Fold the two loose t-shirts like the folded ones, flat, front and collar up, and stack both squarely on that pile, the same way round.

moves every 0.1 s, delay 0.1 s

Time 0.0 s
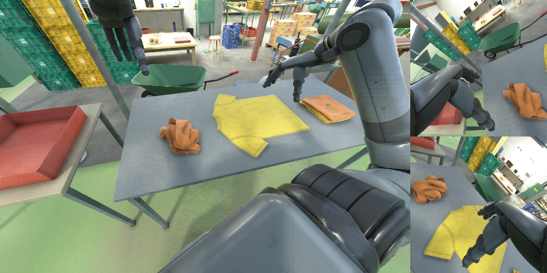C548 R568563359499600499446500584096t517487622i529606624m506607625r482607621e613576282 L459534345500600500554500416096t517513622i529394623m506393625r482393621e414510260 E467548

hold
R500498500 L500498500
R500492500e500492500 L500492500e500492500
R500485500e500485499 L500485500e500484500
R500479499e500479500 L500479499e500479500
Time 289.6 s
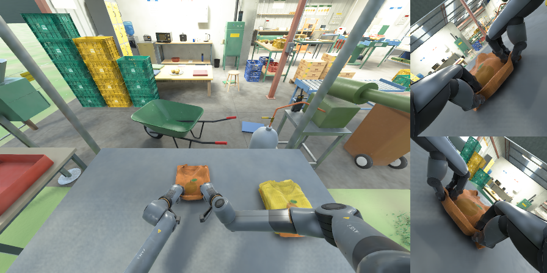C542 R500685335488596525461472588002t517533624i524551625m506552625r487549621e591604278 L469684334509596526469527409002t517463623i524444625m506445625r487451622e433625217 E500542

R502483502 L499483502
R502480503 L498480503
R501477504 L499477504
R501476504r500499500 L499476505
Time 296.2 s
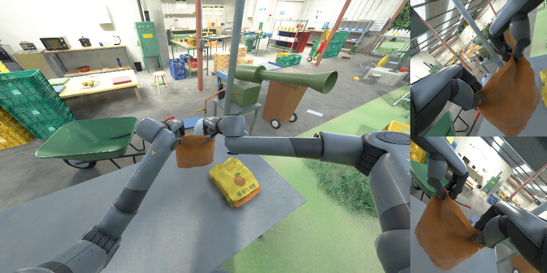C542 R505611374487596524457473586002t516533624i524551625m506552625r487548621e600557297 L473610372508596526474528407002t518463623i524444625m506445625r487451622e430618268 E500542

hold
R501500500
L500500500
hold
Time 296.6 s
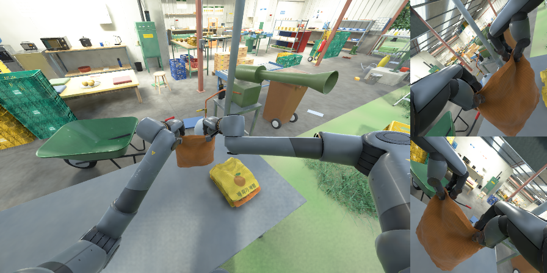C542 R505611375487596524457473586002t516533624i524551625m506552625r487548621e599557297 L473610372508596526474528407002t518463623i524444625m506445625r487451622e429618268 E500542

R500500500
hold
hold
hold
hold
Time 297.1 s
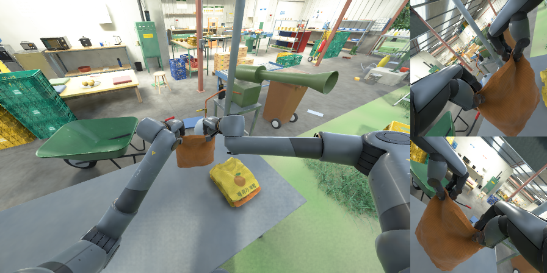C542 R505611375487596524457473586002t516533624i524551625m506552625r487548621e599557297 L473610372508596526474528407002t518463623i524444625m506445625r487451622e429618268 E500542

hold
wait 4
R505500504500498500500 L505499502500498500500
R510500509500496500500 L511499505500496500500
R513500512500496500500 L515500507500496500500
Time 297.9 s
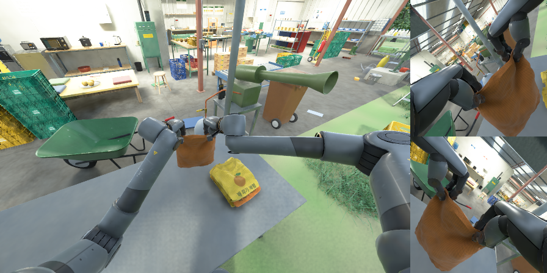C542 R506611376487596524455473585002t516533624i524551625m506552625r487548621e600557297 L474610372508596526476528407002t518463623i524444625m506445625r487451622e430618268 E500542

R514501513500496500500 L516500508500496500500
R515501513500495500500 L517500508500495501500
R515500513500494500500 L518499508501494500500
R516500513500494500500 L519499507501494500500e508494511
